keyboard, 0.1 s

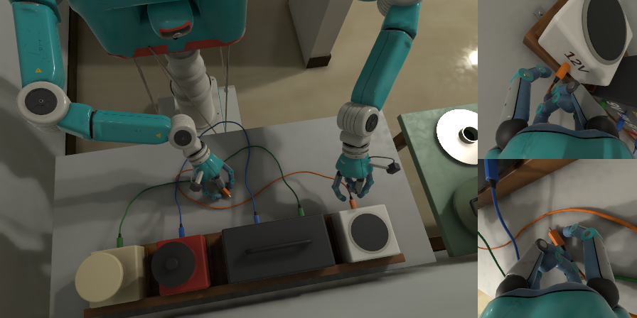R -38 828 200, 45 75 -49, -50 67 55, 0, tips 0 17 97, 21 0 124, 0 -16 70, -20 0 124. L 297 771 173, 13 75 -65, 14 -66 -74, 0, tips 0 -16 96, 21 0 123, 0 16 71, -21 0 123. Base. Camera 840, 0 94 33, 100 -1 0

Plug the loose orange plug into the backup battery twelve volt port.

R> a3 r2 w2
